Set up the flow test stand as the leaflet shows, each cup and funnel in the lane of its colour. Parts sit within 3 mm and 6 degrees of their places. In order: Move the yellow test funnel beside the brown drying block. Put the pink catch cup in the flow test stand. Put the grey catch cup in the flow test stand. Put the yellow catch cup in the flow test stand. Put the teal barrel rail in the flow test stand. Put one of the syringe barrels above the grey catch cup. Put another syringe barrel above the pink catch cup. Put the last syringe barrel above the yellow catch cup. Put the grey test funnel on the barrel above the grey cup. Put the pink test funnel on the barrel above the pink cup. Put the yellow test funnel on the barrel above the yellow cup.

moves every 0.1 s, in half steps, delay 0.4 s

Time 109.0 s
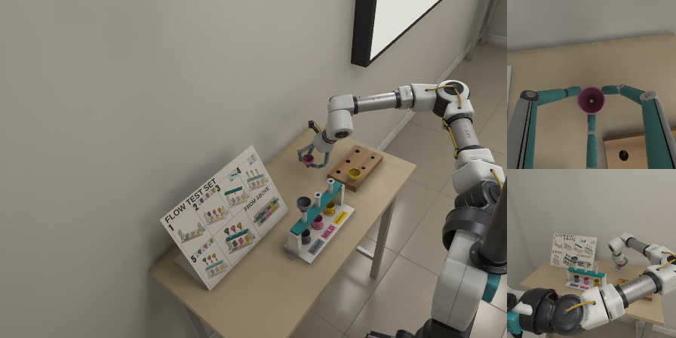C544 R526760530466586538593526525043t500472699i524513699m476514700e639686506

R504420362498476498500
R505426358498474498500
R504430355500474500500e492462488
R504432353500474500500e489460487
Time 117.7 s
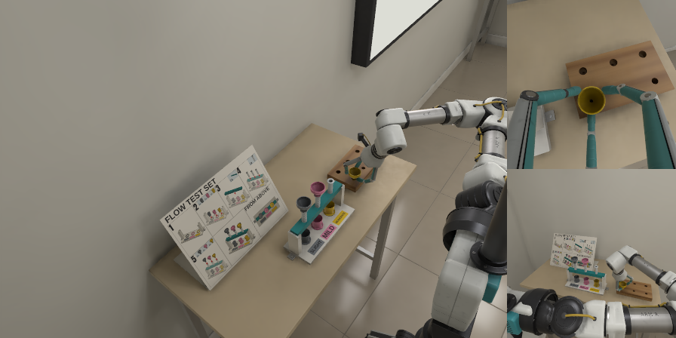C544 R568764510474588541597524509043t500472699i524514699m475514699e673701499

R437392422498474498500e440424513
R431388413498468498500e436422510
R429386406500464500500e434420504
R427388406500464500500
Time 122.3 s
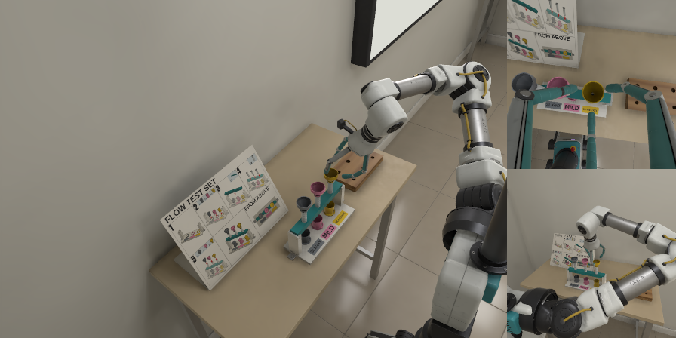C544 R543717471461588527585523548059t500464699i531518700m469518700e644667500

hold
hold
hold
hold
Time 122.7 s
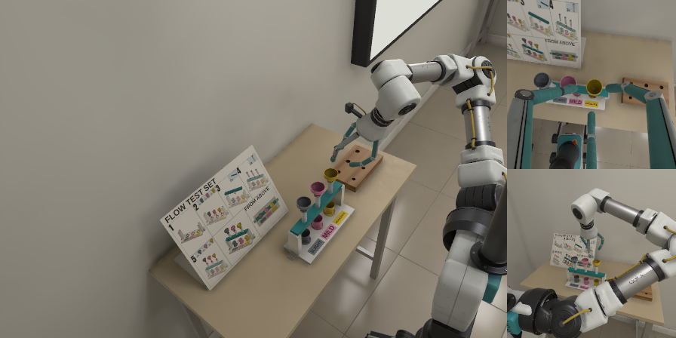C544 R547701467461588527585523548059t500464699i531518700m469518700e644661497

hold
hold
hold
hold
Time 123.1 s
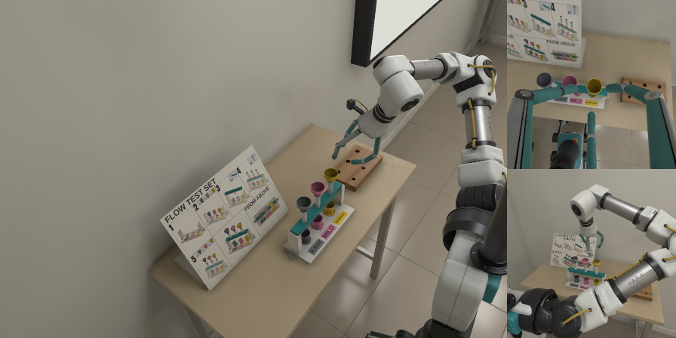C544 R548699466462588527585522548059t500464699i531518700m469518700e644659496

hold
hold
hold
hold
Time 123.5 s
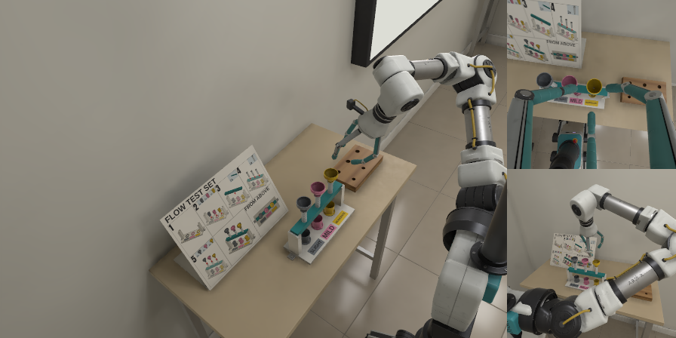C544 R548699466462588527585522548059t500464699i531518700m469518700e644659496

hold
hold
hold
hold
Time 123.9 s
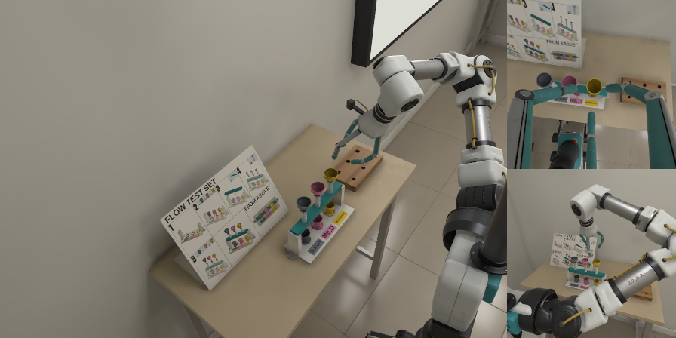C544 R548699466462588527585522548059t500464699i531518700m469518700e644659496

done
